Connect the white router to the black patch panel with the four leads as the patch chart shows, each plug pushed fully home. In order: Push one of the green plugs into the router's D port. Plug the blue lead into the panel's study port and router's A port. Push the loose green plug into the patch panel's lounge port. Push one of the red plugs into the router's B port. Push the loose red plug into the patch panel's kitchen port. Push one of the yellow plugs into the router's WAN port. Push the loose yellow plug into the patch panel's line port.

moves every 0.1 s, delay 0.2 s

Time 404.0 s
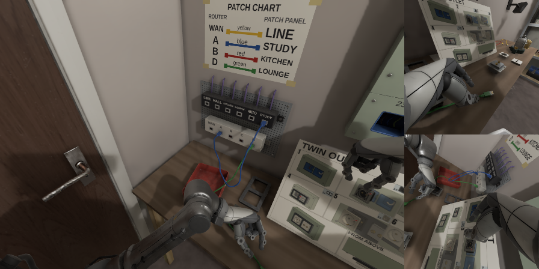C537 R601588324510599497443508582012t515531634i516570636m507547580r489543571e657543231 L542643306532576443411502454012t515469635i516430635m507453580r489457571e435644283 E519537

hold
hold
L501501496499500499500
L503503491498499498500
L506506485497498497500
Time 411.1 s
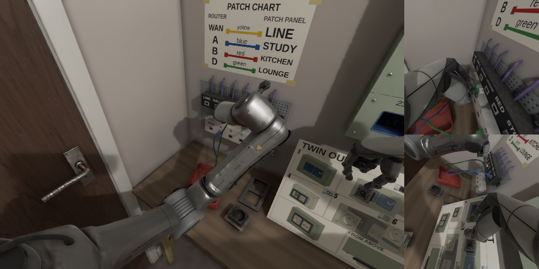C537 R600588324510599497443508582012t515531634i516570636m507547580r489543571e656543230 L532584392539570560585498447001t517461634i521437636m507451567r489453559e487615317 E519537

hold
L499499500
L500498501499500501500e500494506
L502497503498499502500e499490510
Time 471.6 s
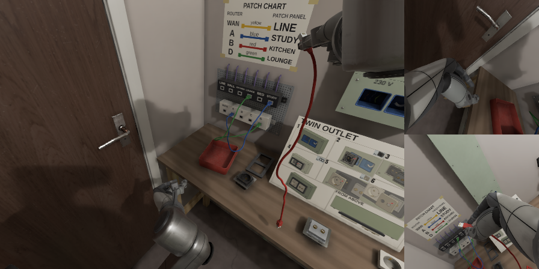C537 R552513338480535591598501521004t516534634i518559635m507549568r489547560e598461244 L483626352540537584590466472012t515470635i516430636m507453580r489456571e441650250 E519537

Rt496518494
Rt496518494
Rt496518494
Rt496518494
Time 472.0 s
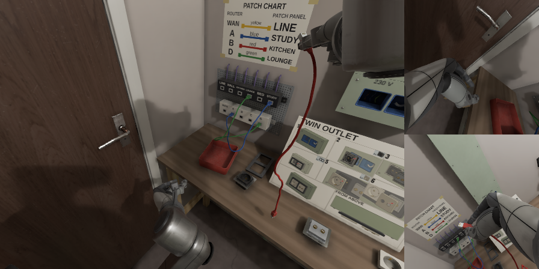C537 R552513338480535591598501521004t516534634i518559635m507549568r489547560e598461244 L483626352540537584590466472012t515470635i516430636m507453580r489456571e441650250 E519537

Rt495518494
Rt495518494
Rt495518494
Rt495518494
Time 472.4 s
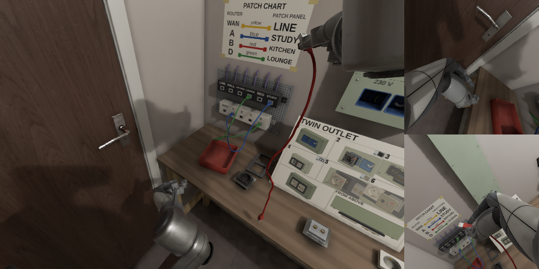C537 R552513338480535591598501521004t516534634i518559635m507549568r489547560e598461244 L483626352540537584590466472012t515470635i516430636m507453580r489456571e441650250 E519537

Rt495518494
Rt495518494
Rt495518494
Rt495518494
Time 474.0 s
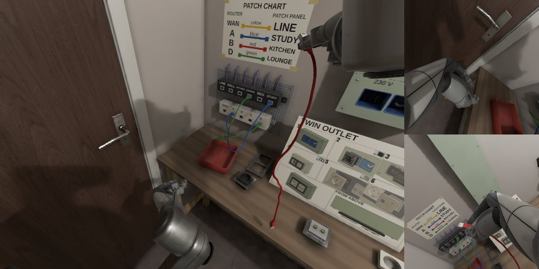C537 R552513338480535591598501521004t516534634i518559635m507549568r489547560e598461244 L483626352540537584590466472012t515470635i516430636m507453580r489456571e441650250 E519537

Rt495518494
Rt495518494
Rt495518494
Rt495518494
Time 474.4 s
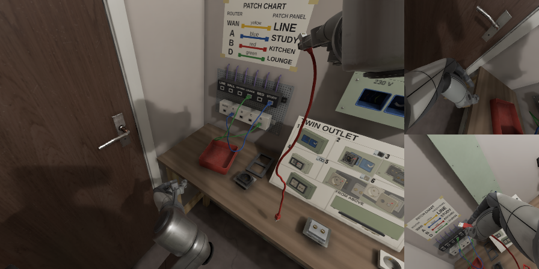C537 R552513338480535591598501521004t516534634i518559635m507549568r489547560e598461244 L483626352540537584590466472012t515470635i516430636m507453580r489456571e441650250 E519537

Rt495518494
Rt495518494
Rt495518494
Rt495518494
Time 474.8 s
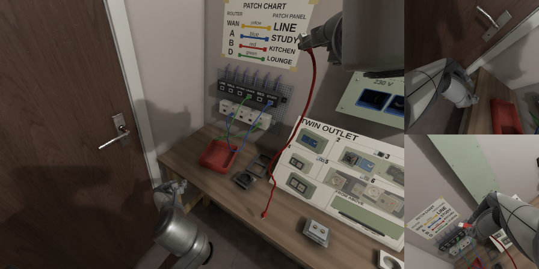C537 R552513338480535591598501521004t516534634i518559635m507549568r489547560e598461244 L483626352540537584590466472012t515470635i516430636m507453580r489456571e441650250 E519537

Rt495518494
Rt495518494
Rt495518494
Rt495518494
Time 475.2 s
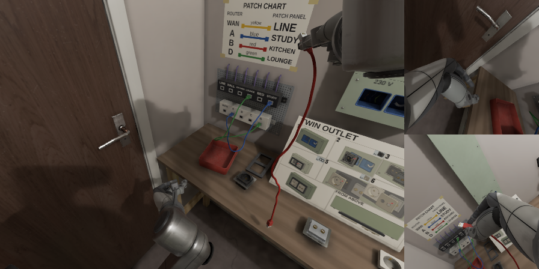C537 R552513338480535591598501521004t516534634i518559635m507549568r489547560e598461244 L483626352540537584590466472012t515470635i516430636m507453580r489456571e441650250 E519537

Rt495518494
Rt495518494
Rt495518494
Rt495518494
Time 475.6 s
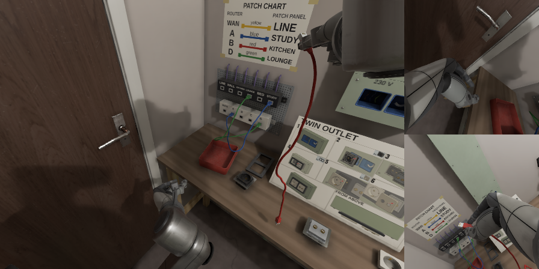C537 R552513338480535591598501521004t516534634i518559635m507549568r489547560e598461244 L483626352540537584590466472012t515470635i516430636m507453580r489456571e441650250 E519537

Rt495518494
Rt494518494
Rt494518494
Rt494518494
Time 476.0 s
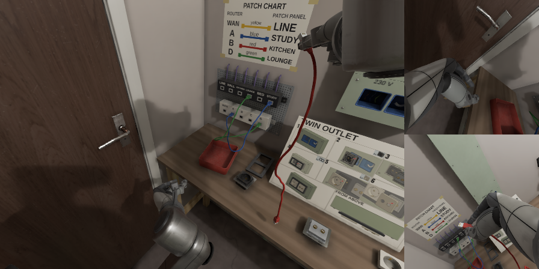C537 R552513338480535591598501521004t516534634i518559635m507549568r489547560e598461244 L483626352540537584590466472012t515470635i516430636m507453580r489456571e441650250 E519537

Rt494518494
Rt494518494
Rt494518494
Rt494518494
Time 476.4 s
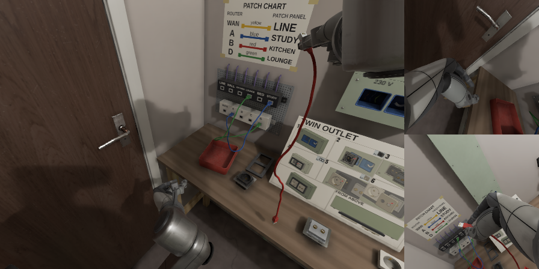C537 R552513338480535591598501521004t516534634i518559635m507549568r489547560e598461244 L483626352540537584590466472012t515470635i516430636m507453580r489456571e441650250 E519537

Rt494518494
Rt494518494
Rt494518494
Rt494518494
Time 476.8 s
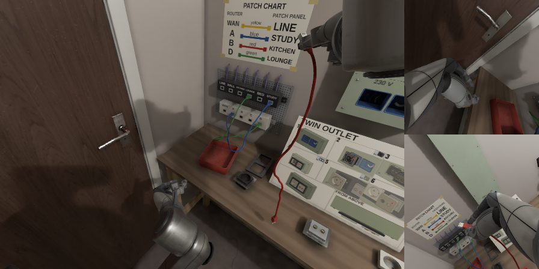C537 R552513338480535591598501521004t516534634i518559635m507549568r489547560e598461244 L483626352540537584590466472012t515470635i516430636m507453580r489456571e441650250 E519537

Rt494518494
Rt494518494
Rt494518494
Rt494518494
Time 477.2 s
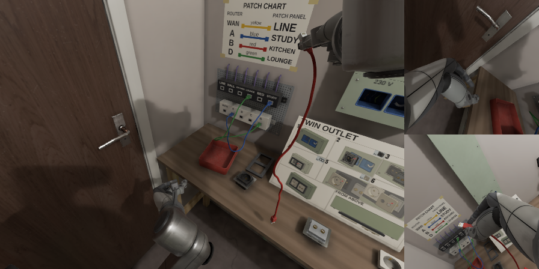C537 R552513338480535591598501521004t516534634i518559635m507549568r489547560e598461244 L483626352540537584590466472012t515470635i516430636m507453580r489456571e441650250 E519537

Rt494518494
Rt494518494
R499501499t494518494
R499504499t494518494
R499509500t494518494
R499514502t494518494
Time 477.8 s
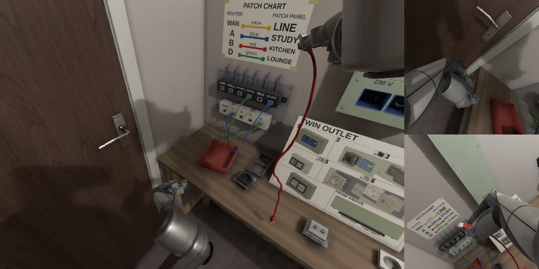C537 R552513338480535591598501521004t516534634i518559635m507549568r489547560e598461244 L483626352540537584590466472012t515470635i516430636m507453580r489456571e441650250 E519537

R498519504t494518494
R496523507t494518494
R495527510t494518494
R494528513t494518494e484506529
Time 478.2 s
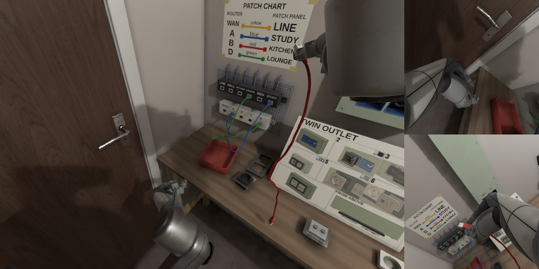C537 R552519339480535591598501521004t516534634i518559635m507549568r489547560e597461249 L483626352540537584590466472012t515470635i516430636m507453580r489456571e441650250 E519537

R493528517t494518494e483508530
R492527519499500500500t494518494e483510531
R491526523497501500500t494518494
R491525525496501499500t494518494
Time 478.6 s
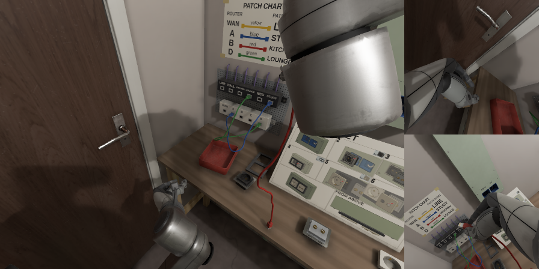C537 R550530345480535591598501521004t516534634i518559635m507549568r489547560e591464260 L483626352540537584590466472012t515470635i516430636m507453580r489456571e441650250 E519537

R491525528495501499500t494518494
R490525531493501499500t495521493i504479491
R490525533492501499500t496525491i505476489
R489524534491502498500t496528489i505473487
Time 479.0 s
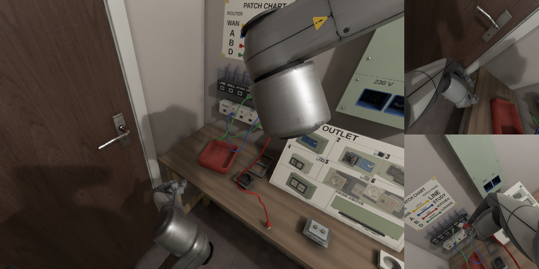C537 R546542356482540590598501520004t516534634i518559635m507549568r489547560e584470273 L483626352540537584590466472012t515470635i516430636m507453580r489456571e442650249 E519537

R489524535491502498500t497532487i506470484
R489524535491501499500t498535485i507467482
R489525535491501499500t498536483i506466480e484525526
R489525535491502499500t498536483
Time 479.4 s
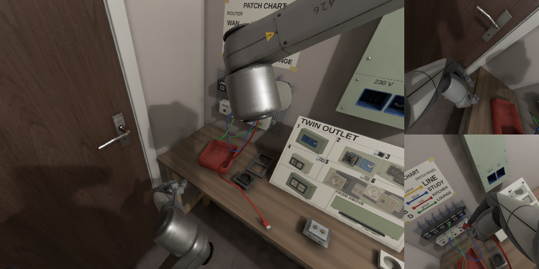C537 R541553370485552584599501516003t516535634i518558635m507549568r489547560e578478285 L483626352540537584590466472012t515470635i516430636m507453580r489456571e441650249 E519537

R489524534491502498500t498536483
R490523533491501499500t498535484
R492520529492501499500t498535484
R494516524494501499500t498535484
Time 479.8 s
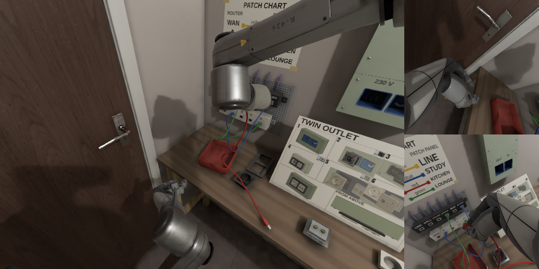C537 R537564385489563577599501513002t516535634i519559635m507549568r489547560e571489296 L483625351540537584590466472012t515470635i516430636m507453580r489456571e442650249 E519537

R495511518496501499500t498535484
R496507512497500500500t498535484
R498504506t498535484
R500501501500500500500t497532486i505469483
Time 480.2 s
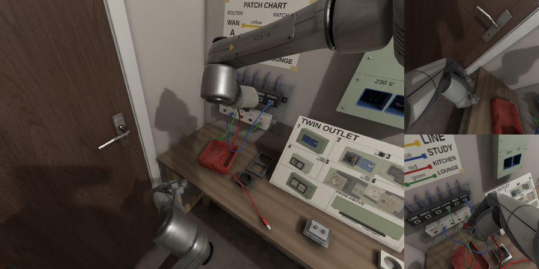C537 R534572395491570571599501511002t516535634i519559635m507549568r489547560e566499303 L483625351540537584590466472012t515470635i516430636m507453580r489456571e442650249 E519537

Rt496525491i504476489m500500499
Rt494517494i502484493
Rt494517494i503483493
Rt494517494
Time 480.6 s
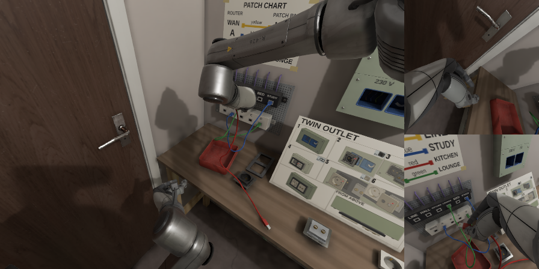C537 R533573397491571570599501511003t516535634i518559635m507549568r489547560e565501304 L483625351540537584590466472012t515470635i516430636m507453580r489456571e442650249 E519537

Rt494517494
R502499498t494518494
Rt494518494i502484493
Rt494518494m500499501
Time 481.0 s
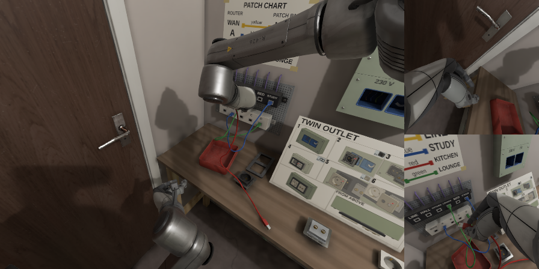C537 R533573397491571570599501511003t516534634i518559636m507549567r489547560e565501304 L483625351540537584590466472012t515470635i516430636m507453580r489456571e442650249 E519537

R501498498t494518494
Rt495518494i503483493
Rt495518494
R501499498t495518494
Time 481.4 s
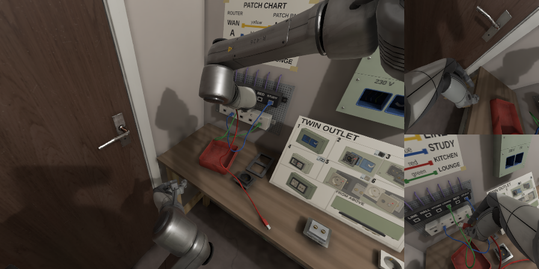C537 R534573397491571570599501511003t516534634i518559635m507548568r489547560e565501304 L483625351540537584590466472012t515470635i516430636m507453580r489456571e442650249 E519537

R501499497t495518494i502484493 B501501500
R501499495t495518494 B503501500
R501499495t495518494 B504502500
R502500494t495518495 B504502500
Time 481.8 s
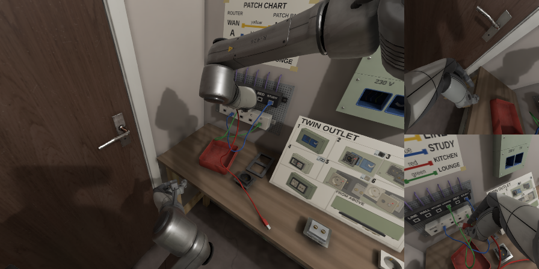C537 R534573397491571570599501511003t516534634i519559635m507548568r489547560e565501304 L483625351540537584590466472012t515470635i516430636m507453580r489456571e442650249 E519537

R502499493t495518495 B505503500
R501498491t495518494 B506503500
R502498490t495518494i502484494 B507504500
R503499490t495518494 B508505500
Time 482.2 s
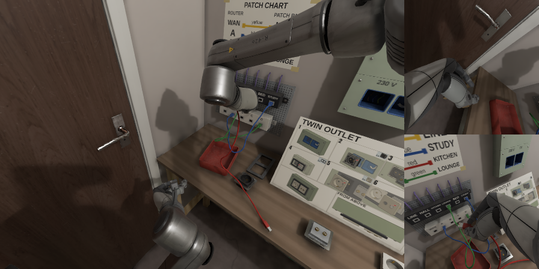C537 R534573395491571570599501511003t516534634i519559635m507548568r489547560e566500303 L483625351540537584590466472012t515470635i516430636m507453580r489456571e442650249 E519537

R502499489t495518494 B509505500
R502500489t495518494 B510505500
R502500487t495518494 B510505500
R504499486t495518494 B511506500
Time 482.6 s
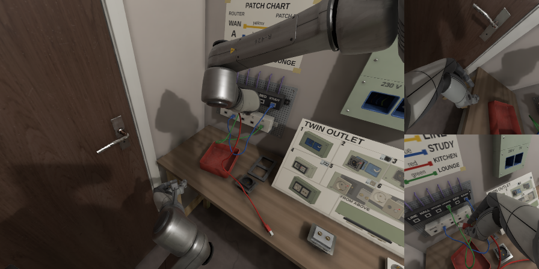C537 R535573391491571570599501511003t516535634i519559636m507548568r489547560e567498302 L483625351540537584590466472012t515470635i516430636m507453580r489456571e442650249 E519537

R503499485t495518494 B512507500
R503498484t496518494 B513507500
R502499485t496518494 B513507501
R503499484t496518494 B514507501
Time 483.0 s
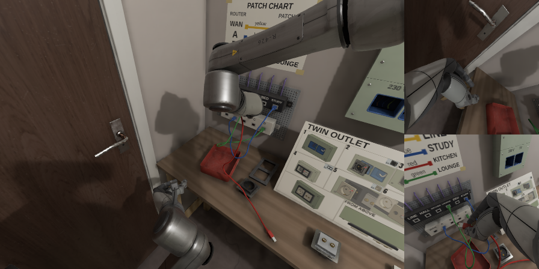C537 R536573386491571570599501511003t516535634i519559636m507548568r489547560e569495300 L483625351540537584590466472012t515470635i516430636m507453580r489456571e441650249 E519537

R504499482t496518494 B514508500
R503499482499500500500t496518494 B515508500
R503499482t496518494 B515508500
R503499482t496518494 B515508500
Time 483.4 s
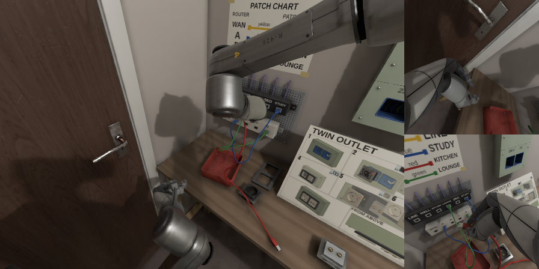C537 R537573380491571570599501511003t516535634i519559636m507548568r489547560e571493298 L483625351540537584590466472012t515470635i516430636m507453580r489456571e442650249 E519537

R504499482t496518494e502492494 B515509500
R503499481t496518494 B516509500
R503499480t496518494 B516509500
R504500481t496518494 B516509500
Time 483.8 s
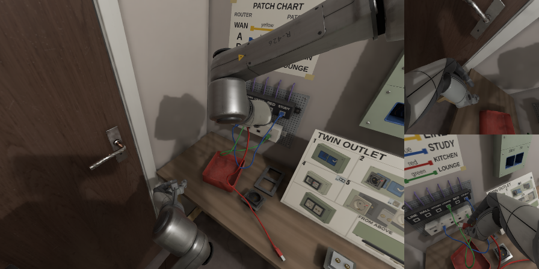C537 R538573373491571569599501512003t516535634i519559636m507548568r489547560e572489296 L483625351540537584590466472012t515470635i516430636m507453580r489456571e441650249 E519537

R505499481t496518494 B516509500
R503499481t496518494 B516508500
R503499481t496518494 B516508500
R503499481t497518494 B516508500
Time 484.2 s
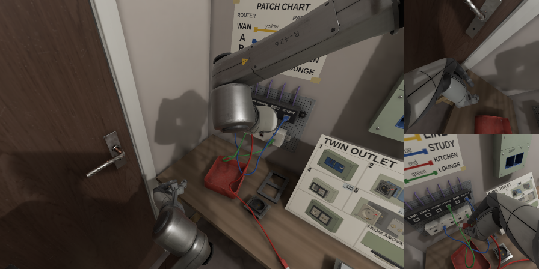C537 R539573366491571570599501511003t516535634i519559636m507548568r489547560e574486293 L483625351540537584590466472012t515470635i516430636m507453580r489456571e442650249 E519537

R504499481t497518494 B516509500
R503500482t497518494 B515509501
R503499482t497518494 B515508501
R502499483t497518494 B514508500
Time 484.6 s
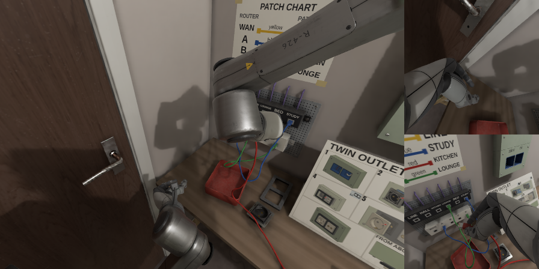C537 R541573358491571570599501511003t516535634i519559636m507548568r489547560e575484291 L483625351540537584590466472012t515470635i516430636m507453580r489456571e441650249 E519537

R503499483t497518494 B514508500
R504499484t497518494 B514507500
R503499484t497518494 B513506500
R503499485t497518494 B512507500
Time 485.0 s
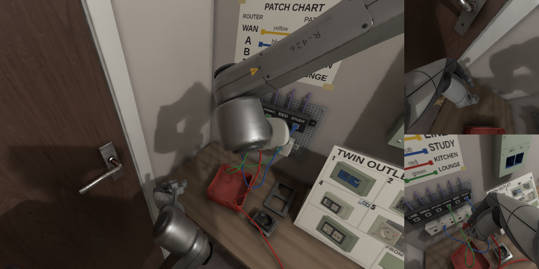C537 R542573352491571569599501511003t516535634i519559636m507548568r489547560e576482289 L483625351540537584590466472012t515470635i516430636m507453580r489456571e441650249 E519537

R503499485t497518494 B512507500
R501499486t497518494e498496497 B511506500
R502500488t497518494 B510505500
R503500488t497518494 B509505500
